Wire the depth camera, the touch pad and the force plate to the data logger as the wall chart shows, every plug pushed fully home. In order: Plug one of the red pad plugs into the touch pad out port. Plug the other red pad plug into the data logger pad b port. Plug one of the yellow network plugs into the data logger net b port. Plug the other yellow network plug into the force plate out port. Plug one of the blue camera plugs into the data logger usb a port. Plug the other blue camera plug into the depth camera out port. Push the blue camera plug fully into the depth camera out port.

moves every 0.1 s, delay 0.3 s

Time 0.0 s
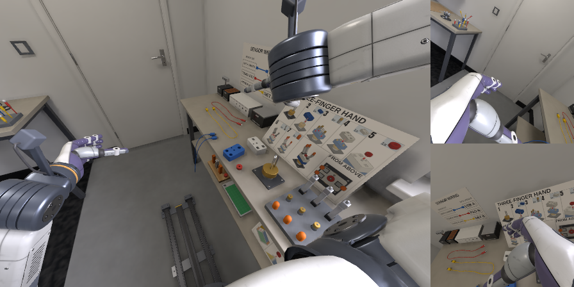C541 R539536353468550581595510531096t515488623i521606624m504606625r487607622l472604602e596483270 L423569333541538583589502455096t515512623i521394624m504394625r487393622l472396602e398617238 E475541

hold
R500498500 L500498500
R500494500e500494500 L500494500e500494500
R500488500e500487500 L500487500e500487500
R500481500e500480501 L500481500e500480499
R500476500e500477499 L500476500e500477501
R500470500e501476497 L500471500e499474504
R500472500e501477498 L500472500e500475503
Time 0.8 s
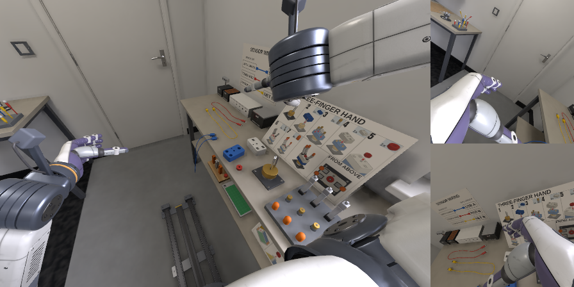C541 R539536353468550581595510531096t515488623i521606624m504606625r487607622l472604602e596482270 L423569333541538583589502455096t515512623i521394624m504394625r487393622l472396602e397616238 E475541

R500473500e501477499 L500473500e500475503
R500477500e500477501 L500477500e500477500
R500477500e500477500 L500477500e500477500
R500477500e500477500 L500477500e500477500
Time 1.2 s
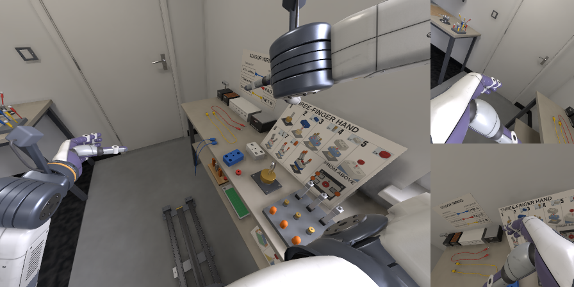C541 R539534353468550581595509531096t515488623i521606624m504606625r487607622l472604602e596483269 L423568333541538583589502455096t515512623i521394624m504394625r487393622l472396602e397616239 E475541

R500477500e500476500 L500477500e500477499
R500477500e500476500 L500477500e500477499
R500478500e500476500 L500478500e500477499
R500477500e500477500 L500477500e500477500
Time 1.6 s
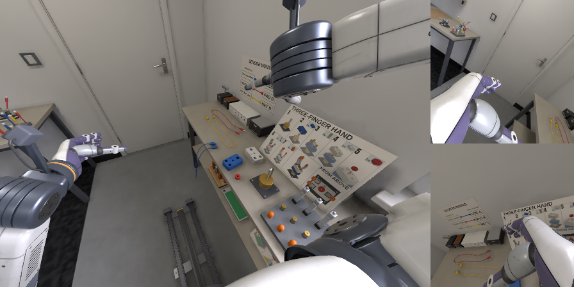C541 R539534353468550581595509531096t515488623i521606624m504606625r487607622l472604602e596482269 L423567333541538583589502455096t515512623i521394624m504394625r487393622l472396602e397615239 E475541

R500477500e500477500 L500477500e500477500
R500477500e500477500 L500477500e500477500
R500477500e500476500 L500477500e500477500
R500477500e500476500 L500477500e500477499
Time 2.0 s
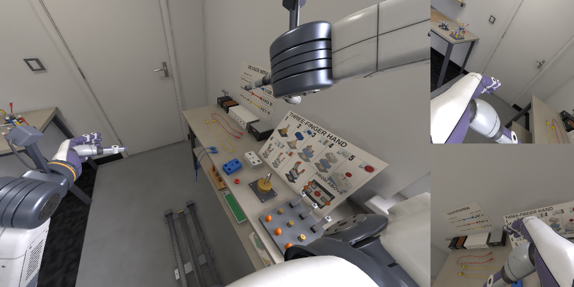C541 R539534353468550581595509531096t515488623i521606624m504606625r487607622l472604602e596483269 L423568333541538583589502455096t515512623i521394624m504394625r487393622l472396602e397616239 E475541

R500477500e500476500 L500477500e500477499
R500480500e499476502 L500480500e500478497
R500485500e499478503 L500485500e501481494
R500492500e499486503 L500492500e501489495
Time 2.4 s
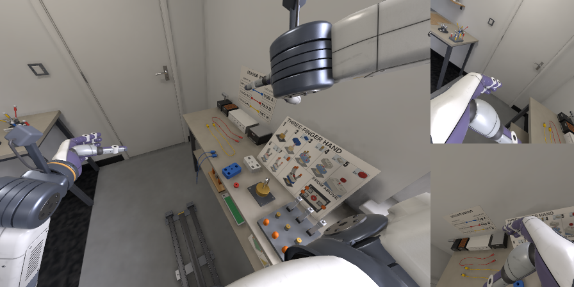C541 R539534353468550581595509531096t515488623i521606624m504606625r487607622l472604602e596482269 L423568333541538583589502455096t515512623i521394624m504394625r487393622l472396602e397615239 E475541

L500497500
hold
hold
hold
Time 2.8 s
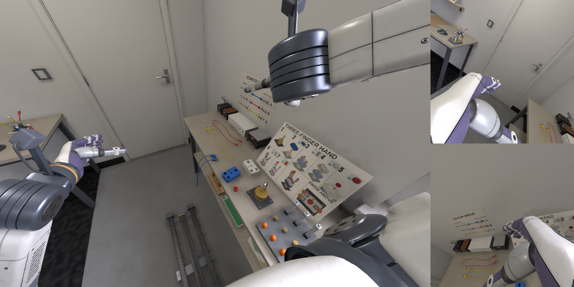C541 R539536353468550581595509531096t515488623i521606624m504606625r487607622l472604602e596483270 L423570333541538583589502455096t515512623i521394624m504394625r487393622l472396602e397617237 E475541

hold
hold
B501500497
B503500491
B505500484
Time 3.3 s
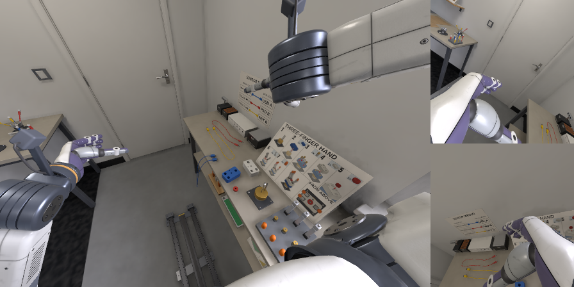C541 R539536353468550581595509531096t515488623i521606624m504606625r487607622l472604602e596483270 L423569333541538583589502455096t515512623i521394624m504394625r487393622l472396602e398617238 E475541

B507500477
B510500471
B512501465
B514501460
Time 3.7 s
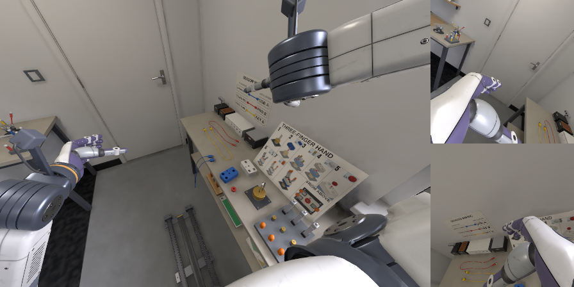C541 R539536353468550581595509531096t515488623i521606624m504606625r487607622l472604602e596483271 L423569333541538583589502455096t515512623i521394624m504394625r487393622l472396602e398617237 E475541

B517501454
B519502448
B522504442
B524505438
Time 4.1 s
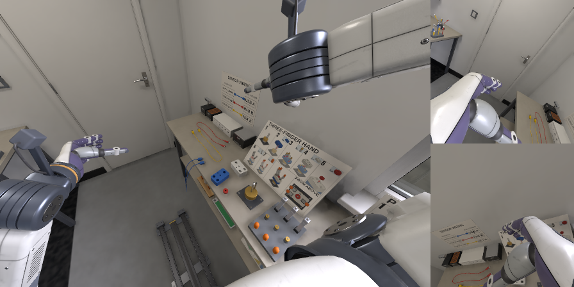C541 R539536353468550581595509531096t515488623i521606624m504606625r487607622l472604602e596483270 L423569333541538583589502455096t515512623i521394624m504394625r487393622l472396602e398617238 E475541

B527506433
B529508429
B531511424
B533514422
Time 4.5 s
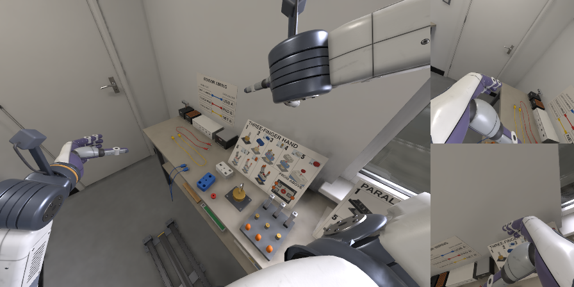C541 R539536353468550581594509531096t515488623i521606624m504606625r487607622l472604602e596483270 L423569333541538583589502455096t515512623i521394624m504394625r487393622l472396602e398617238 E475541

B534516420
B535519416
B535522413
B535524412
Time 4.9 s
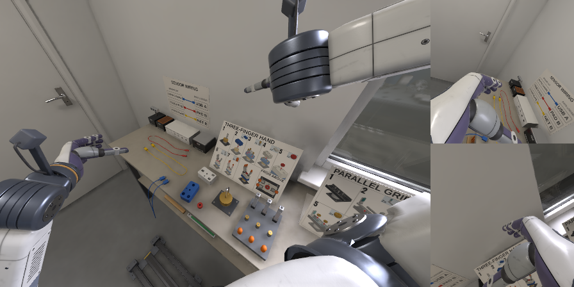C541 R539536353468550581594510531096t515488623i521606624m504606625r487607622l472604602e596483271 L423569333541538583589502455096t515512623i521394624m504394625r487393622l472396602e399617233 E475541

B534527412
B533531409
B531532410
B528534410
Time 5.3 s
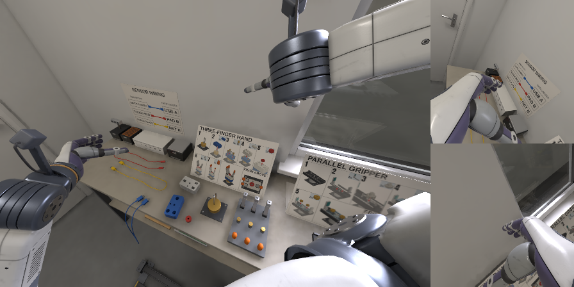C541 R539536353468550581594510531096t515488623i521606624m504606625r487607622l472604602e596483270 L423569333541538583589502455096t515512623i521394624m504394625r487393622l472396602e397617238 E475541

B525535411
B523536411
B520536415
B517536416
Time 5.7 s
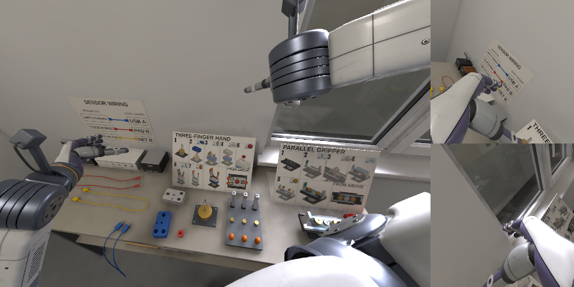C541 R539536353468550581594510531096t515488623i521606624m504606625r487607622l472604602e596483270 L423569333541538583589502455096t515512623i521394624m504394625r487393622l472396602e398617238 E475541

B514535418
B511533422
B509532423
B506530428
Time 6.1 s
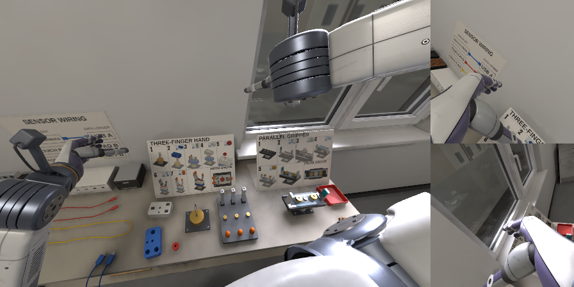C541 R539536353468550581594509531096t515488623i521606624m504606625r487607622l472604602e596483270 L424569333541538583589502455096t515512623i521394624m504394625r487393622l472396602e398617238 E475541

B504528432
B502525438
B501522442
B500519447
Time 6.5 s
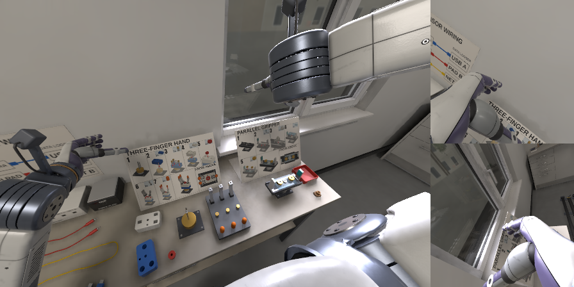C541 R539536353468550581594510531096t515488623i521606624m504606625r487607622l472604602e596483273 L423569333541538583589502455096t515512623i521394624m504394625r487393622l472396602e399617235 E475541

B499517452
B499515458
B499512464
B499510470
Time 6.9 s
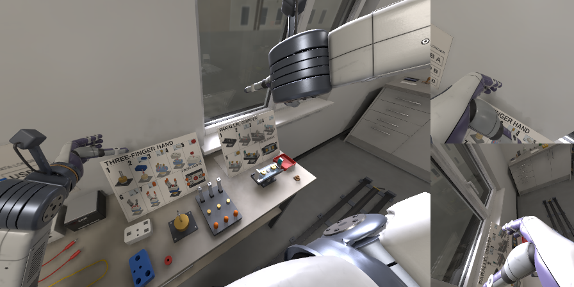C541 R539536353468550581594509531096t515488623i521606624m504606625r487607622l472604602e596483272 L423569333541538583589502455096t515512623i521394624m504394625r487393622l472396602e398617236 E475541

B499507477
B499505483
B499503489
hold
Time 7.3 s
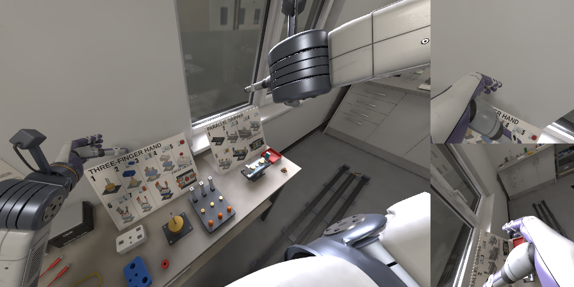C541 R539536353468550581594509531096t515488623i521606624m504606625r487607622l472604602e596483271 L423569333541538583589502455096t515512623i521394624m504394625r487393622l472396602e398617237 E475541

hold
hold
hold
hold
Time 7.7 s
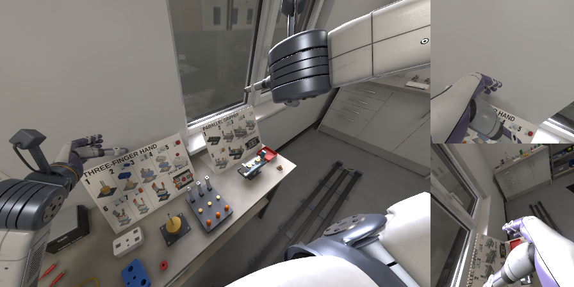C541 R539536353468550581595509531096t515488623i521606624m504606625r487607622l472604602e596483270 L423569333541538583589502455096t515512623i521394624m504394625r487393622l472396602e397617238 E475541

hold
E502500
E516502
E542507
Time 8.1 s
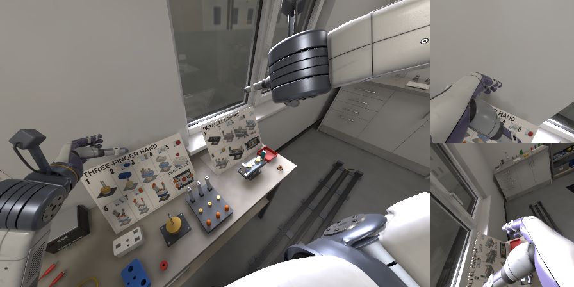C541 R539536353468550581595509531096t515488623i521606624m504606625r487607622l472604602e596483270 L423569333541538583589502455096t515512623i521394624m504394625r487393622l472396602e397617238 E475541

E577512
E609517
E634521
E647523
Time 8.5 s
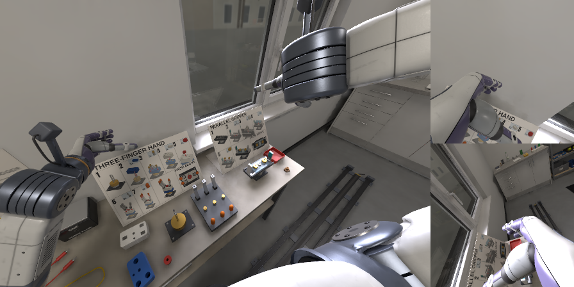C542 R554535347479550584598509518096t515488623i521606624m504606625r487607622l472604602e600482257 L438569343552538577582502443096t515512623i521394624m504394625r487393622l472396602e399616252 E482542

E647523
E634521
E610517
E576512
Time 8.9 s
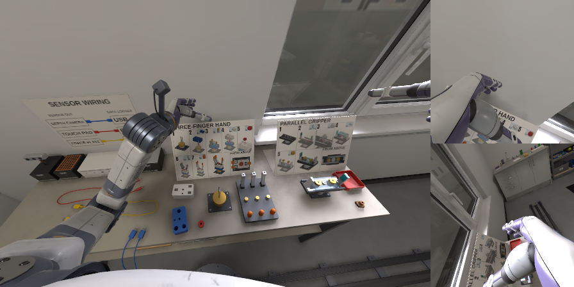C546 R604534309522550584595509469096t515488623i521606624m504606625r487607622l472604602e601481208 L499567361582538542545502411096t515512623i521394624m504394625r487393622l472396602e422615299 E511546

hold
hold
hold
hold
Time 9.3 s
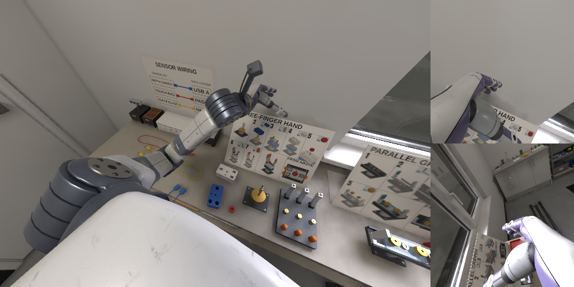C550 R627533258556550566572509431096t515488623i521606624m504606625r487607622l472604602e580480168 L555566350592538502502502400096t515512623i521394624m504394625r487393622l472396602e459614328 E537550

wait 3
Lm500501500
Li498500500m500515500r500508501l500501501
Li496500500m500547485r500538496l502520507
Li495500500m501555465r502563471l505552498
Lm502543453r502554450l507563471
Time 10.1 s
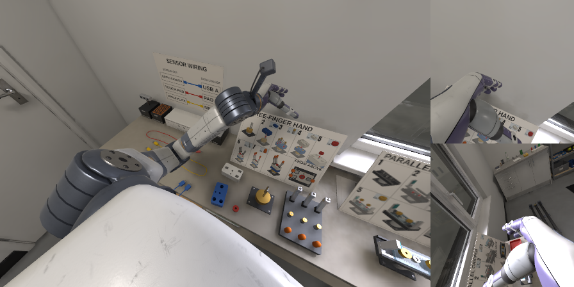C551 R628533253559550564569509428096t515488623i521606624m504606625r487607622l472604602e578480165 L560566348592538499498502400096t515512623i521394624m504394625r487393622l472396602e463614330 E539551

Li498500500m502518464r502528451l505542452
Lr501505472
Lm501501494l500500482
Lr500499497
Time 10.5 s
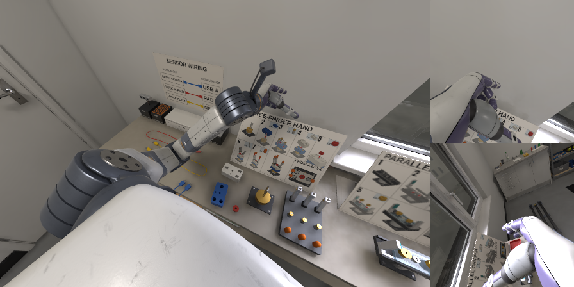C551 R628533253559550564569509428096t515488623i521606624m504606625r487607622l472604602e578480165 L560566348592538499498502400072t515512623i516396624m505454585r489459584l478457590e463614330 E539551

L495505501500500501500t500489501i500511501r500500499l501500498
L487513504500500503500r500500499
L476524507500500506500t500487501i500513500
L467533509500500508500t500490496i499513489
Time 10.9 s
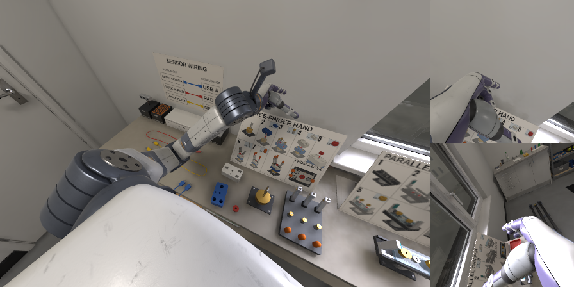C551 R628533253559550564569509428096t515488623i521606624m504606625r487607622l472604602e578480165 L560566348592538499498502400071t515512623i516395624m507456575r490460567l478462561e462614330 E539551

L461539510500499510500t500488490i500514484
L459540510500499510500t501487483i501511484e439496484
L460541510500500510500t501491486i502510492e439491483
L460541511499500510500t501489491i502510497e440487480
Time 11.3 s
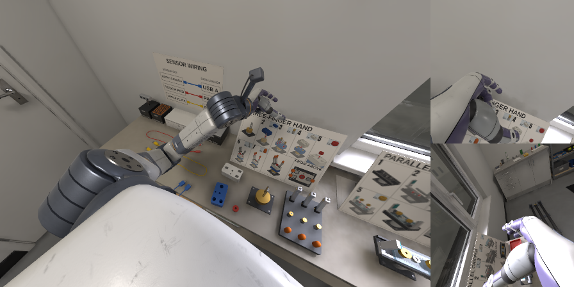C551 R628533253559550564569510429096t515488623i521606624m504606625r487607622l472604602e578480165 L552574350590544499498502400048t515498624i515412623m507456574r490460566l479461560e451615328 E539551

L461541511499500510500t500489497i500505500e445485479
L460541511500499510500t501490499i500505500
L460541510500499510500t500500499i500502499l500500499
L460541510500499510500t500495498i502510496m500500497r500500498l500500498
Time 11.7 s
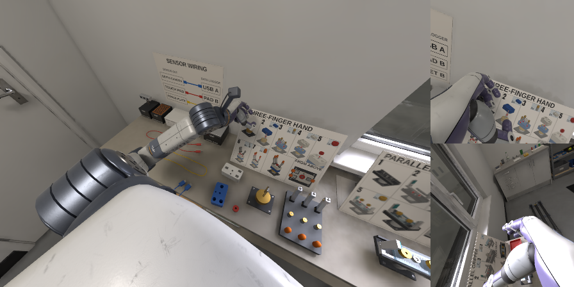C551 R628533253559550564569510429096t515488623i521606624m504606625r487607622l472604602e578480165 L537590354583555499498501400026t517483608i517427608m507456574r490460566l479461560e428612321 E539551

L461541511500500510500t500501500i500502500m499500500r501500500l500499500
L461541511500500510500t500498500m500500501r500500501
L461540511499499510500t500498500i500502501m500500501r500500501l500500501
L460541511499499510500t501490497i502510496m500500497r500500497l500500498e475481482
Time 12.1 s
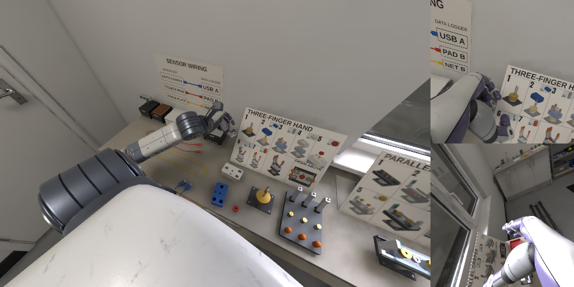C551 R628533253559550564569510429096t515488623i521606624m504606625r487607622l472604602e578480165 L521606358576566500499501400016t517476606i517433606m507456574r490460566l479461559e410606312 E539551

L460541511500499510500t501500500i500499500m499500500r499500500l500501500e478481484
L460541511500500510500t500502501m500500501r500500501
L461541511500499510500r500500502
L461541511500499510500
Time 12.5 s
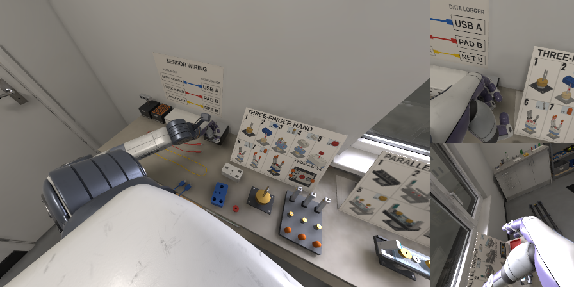C551 R628533253559550564569510429096t515488623i521606624m504606625r487607622l472604602e578480165 L506622363566575500499500400009t517471605i518438606m506456573r490460565l479461559e398599304 E539551

L461541510500499510500
L460541510500500510500
L462539510500500510500
L467534509500499509500e496493500
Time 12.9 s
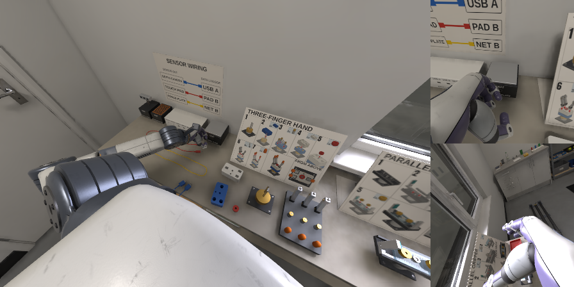C551 R628532253559550564569510428096t515488623i521606624m504606625r487607622l472604602e578480165 L488640367555584500500500400013t517473606i518433607m506456574r490460566l478461560e391592298 E539551

L474527507500499507500e498496501
L480521505500500505500
L488514503500500503500
L494506502500500502500
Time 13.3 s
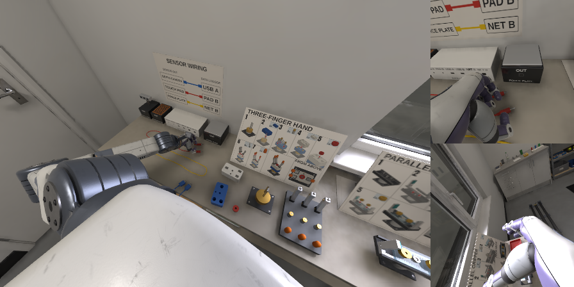C551 R628532253559550564569509428096t515488623i521606624m504606625r487607622l472604602e578480165 L476653371546589500500500400013t517473606i518433607m506456574r490460566l478461560e390590297 E539551

hold
L500500500
hold
L501501500
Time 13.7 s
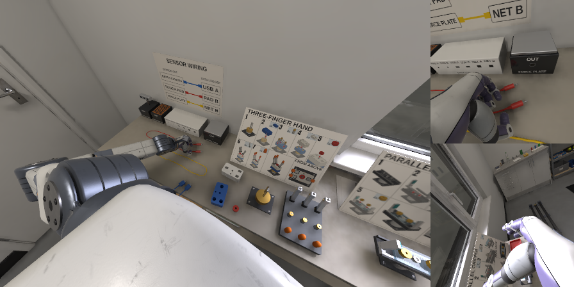C551 R628532253559550564569509428096t515488623i521606624m504606625r487607622l472604602e578480165 L470659372541591500500500400013t517473606i518433607m506456574r490460566l478461560e389589297 E539551

L505505502
L510511504
L516517506
L518521507
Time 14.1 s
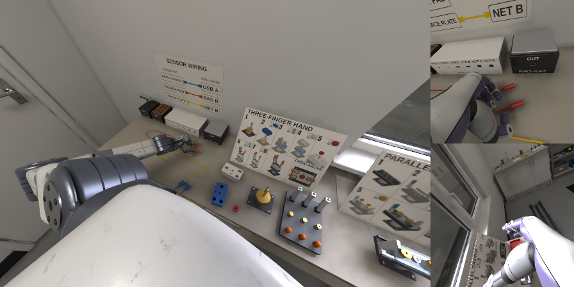C551 R628532253559550564569509428096t515488623i521606624m504606625r487607622l472604602e578480165 L470659372541591500500500400013t517473606i518433607m506456574r490460566l478461560e390590297 E539551

L516522506
L511520504500501500500
L506515502
L502510500500500500500
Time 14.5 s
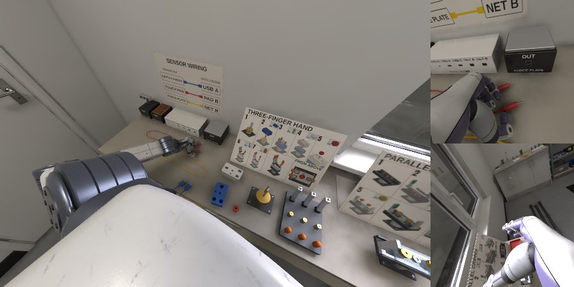C551 R628532253559550564569509428096t515488623i521606624m504606625r487607622l472604602e578480165 L475665374541591500500500400013t517473606i518433607m506456574r490460566l478461560e394596299 E539551

L500505499
L500502500
hold
hold
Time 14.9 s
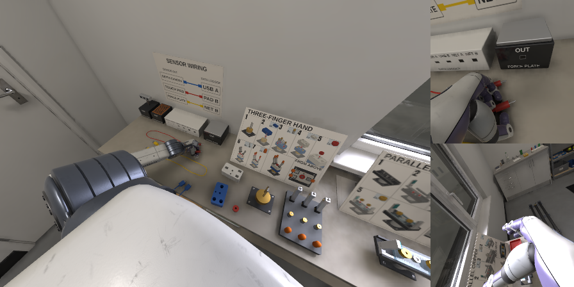C551 R628532253559550564569509428096t515488623i521606624m504606625r487607622l472604602e578480165 L478671375541591500500500400013t517473606i518433607m506456574r490460566l478461560e398602299 E539551

L500501501500499500500t500495500i500504500
L500500501500498500500
Li500505500
Li500505500
hold
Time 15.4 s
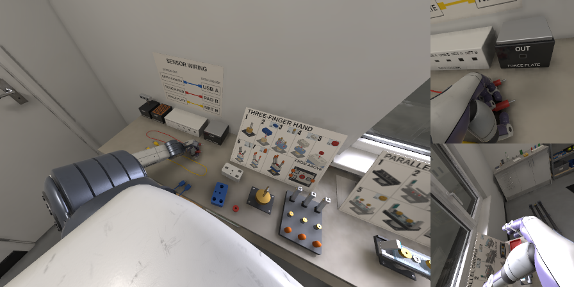C551 R628532253559550564569509428096t515488623i521606624m504606625r487607622l472604602e578480165 L478671375541591500501500400009t517470606i518436607m506456574r490460566l478461560e399602299 E539551

Lt500499500i500505500
Lt500498500i500505500
Lt500497500
L500497500t501497499i501503498
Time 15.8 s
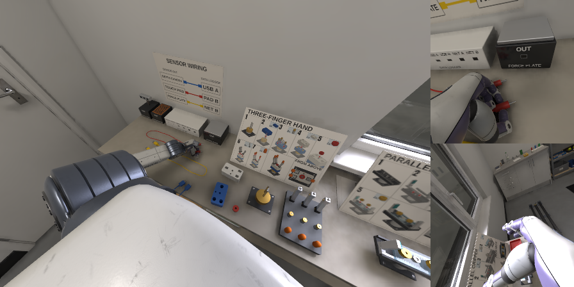C551 R628532253559550564569509428096t515488623i521606624m504606625r487607622l472604602e578480165 L478671375541591501502500400004t517468606i518441608m506456574r490460566l478461560e399603298 E539551

L500493500500499500500t502488494i503511493m500500497r500500498l501499498
L497483503500498500500t503480487i504518486r500500497
L491474506500496500500t503478486i503520485m500500497l501499497
L477469515500495500500t503477486i501521486m500500497r500500497l501500497e484473507
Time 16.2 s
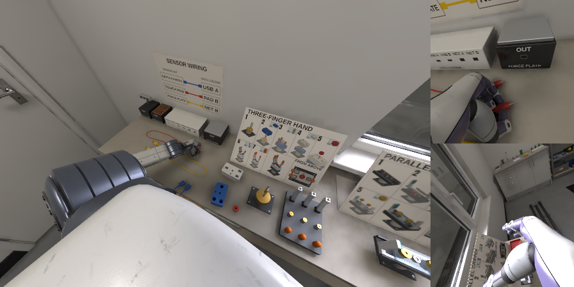C551 R628532253559550564569509428096t515488623i521606624m504606625r487607622l472604602e578480165 L478671375541591501502500400002t517467606i519443608m506456574r490460566l478461560e399602298 E539551

L464471522500494500500t503481489i502518489m500500497r500500497e481466508
L454479528500490500500t503486492i503514492m500500497r500500497l500500498e484471505
L450489529500486500500t503490494i502510494m500500497r500500497l500500498e490485498
L448495529500483500500t502490495m500500497l500500498e495495495
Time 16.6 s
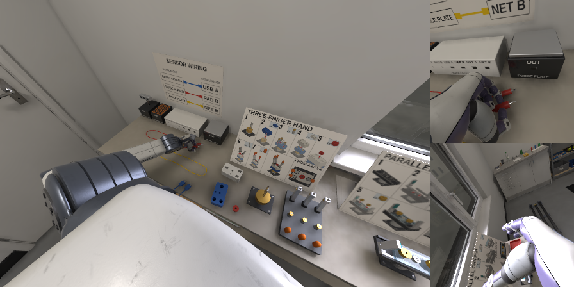C551 R628533253559550564569509428096t515488623i521606624m504606625r487607622l472604602e578480165 L472661379541591503507500400000t517465606i519444607m506456570r490460562l479461556e395598299 E539551

L448496529500482500500m500500497r500499497l500499498e497498496
L448497529500482500500
L447497530500481501500m500499497l500499498
L448497530500481501500t503489494r499499498
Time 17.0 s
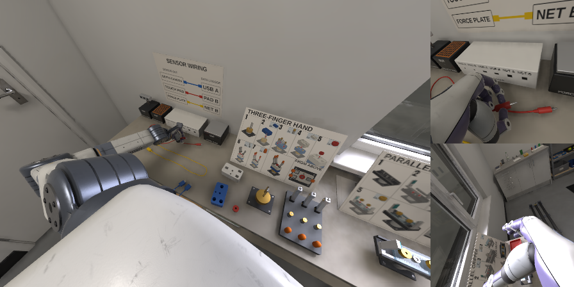C551 R628533253559550564569509428096t515488623i521606624m504606625r487607622l472604602e578480165 L451657392540591511528500404000t517465606i523444608m506456566r490460559l479460553e390590299 E539551

L448497530500481500500t503488493i498511493l500499499e503501506
L448497529500482500500t504485492i498513492r500499499l500499499e504499510
L449497529500482501500t503486492r500498499e506500513
L453501529500481501500t503486492i502513492e510505517
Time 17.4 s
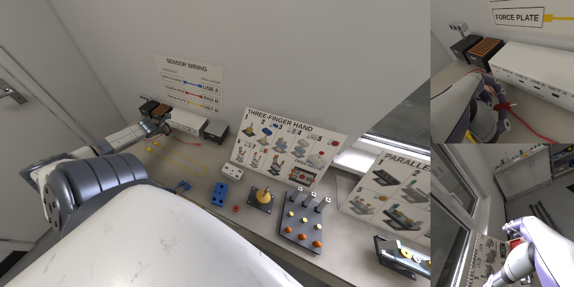C551 R628532253559550564569510428096t515488623i521606624m504606625r487607622l472604602e578480165 L431656404536591520550499414001t517465606i522444607m507455563r490459556l478459551e391590300 E539551

L458507530499480502500t503483490i502515490e515508522
L464512529498479502500t503481489i503517489e521511527
L468514529498479503500t503479487i504519487e526513530
L473515526498481503500t503477485i504520485
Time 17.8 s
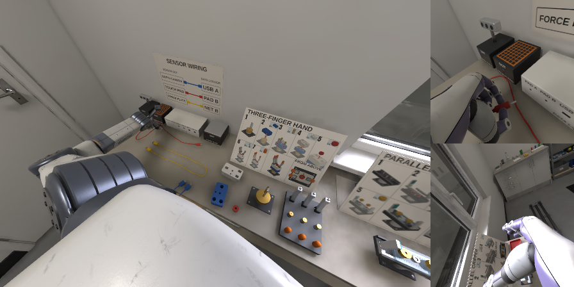C551 R628533253559550564569509428096t515488623i521606624m504606625r487607622l472604602e578480165 L413656415529592527570499429001t518465606i519444607m507455563r490457556l478458551e394591306 E539551

L477513523498484503500
L483510517498488502500
L489507512499491501500
L494504506
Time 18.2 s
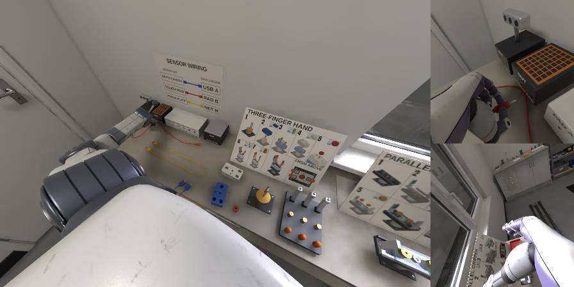C551 R628533253559550563569509428096t515488623i521606624m504606625r487607622l472604602e578479165 L402661424520593531584499446000t519465606i519444608m507455563r490457556l478458551e402595315 E539551

L498501502500498501500t503481488i504518488
Lt502486492i503514492m500499498r500499499l500499499
L500500500t501490495i502510495
Lm500500499
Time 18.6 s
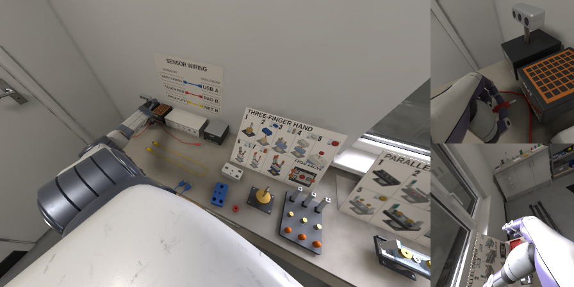C551 R628532253559550564569509428096t515488623i521606624m504606625r487607622l472604602e578479165 L398663429517594531589499455000t519465606i519444608m507455563r490457556l478458551e409597321 E539551

Li502510494m500500501
hold
hold
L501500503
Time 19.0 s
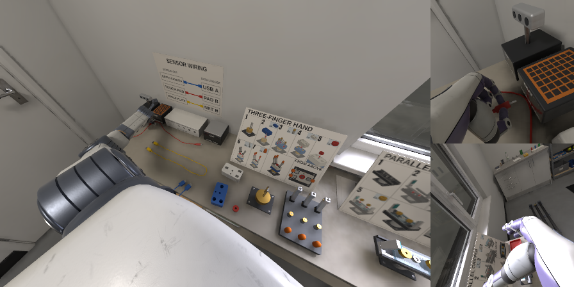C551 R628532253559550564569509428096t515488623i521606624m504606625r487607622l472604602e578480165 L398663429516594531589500455001t519465606i520444608m507455561r490456555l478457550e409597322 E539551

L503500506500501500500t501489494r500500501l501501501
L504500509500502501500i502511493
L505500510t501488493
L504500510500501501500i502512492
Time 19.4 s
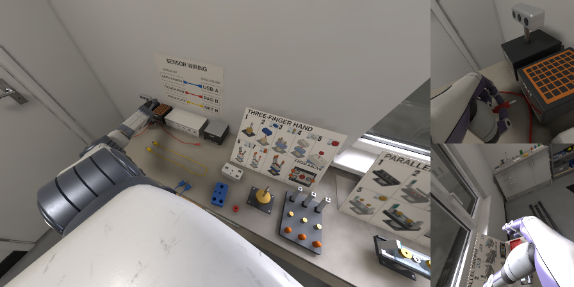C551 R628532253559550564569509428096t515488623i521606624m504606625r487607622l472604602e578480165 L398663430516594531589500455001t519465606i518444608m506454562r490456555l478457550e411597323 E539551

L503499509500501500500t502487493i503512492
L502500506t501487493i501513492
L502500505
L503500504
